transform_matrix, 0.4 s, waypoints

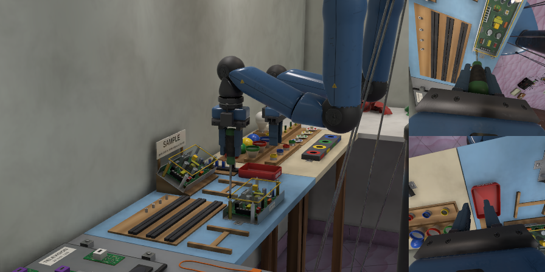R 422 -230 125, 0 0 -100, -10 100 0, 32. L 366 204 202, 0 0 -100, -98 -20 0, 31. Base. Camera -392 1637 650, 49 -84 -24, -86 -50 -1
right matrix: -0.995 -0.099 -0.001 0.422 -0.099 0.995 0.005 -0.230 0.000 0.005 -1.000 0.125; gripper: 0.032
left matrix: 0.200 -0.980 0.001 0.366 -0.980 -0.200 -0.001 0.204 0.001 -0.001 -1.000 0.202; gripper: 0.031
base: 0.000 0.000 0.000

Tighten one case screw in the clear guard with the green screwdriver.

right matrix: -0.995 -0.099 -0.001 0.423 -0.099 0.995 0.005 -0.230 0.001 0.005 -1.000 0.125
left matrix: -0.634 -0.773 0.000 0.367 -0.773 0.634 0.000 0.204 0.000 0.000 -1.000 0.200; gripper: 0.000
